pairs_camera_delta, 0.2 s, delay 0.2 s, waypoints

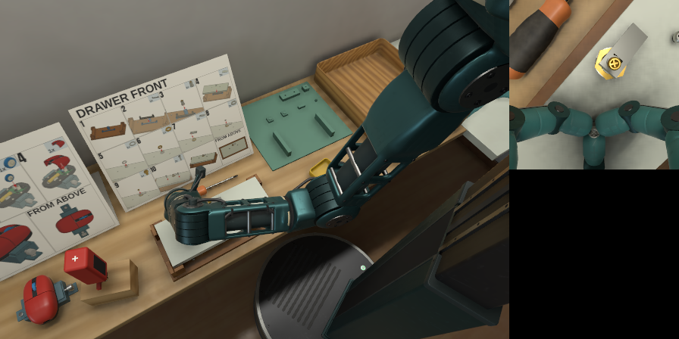R -143 129 825, 5 35 93, 67 68 -30, 5, tips 0 -11 136, 9 5 136, -9 5 136. Base. Camera 831, 3 -53 -85

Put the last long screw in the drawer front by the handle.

position x=+0 y=-1 z=-2 grip=+3 thumb thumb_x=+0 thumb_y=-2 thumb_z=+0 index index_x=+1 index_y=+1 index_z=+0 middle middle_x=-1 middle_y=+1 middle_z=+0 | base forward=+0 left=+0 turn_left=+0.0
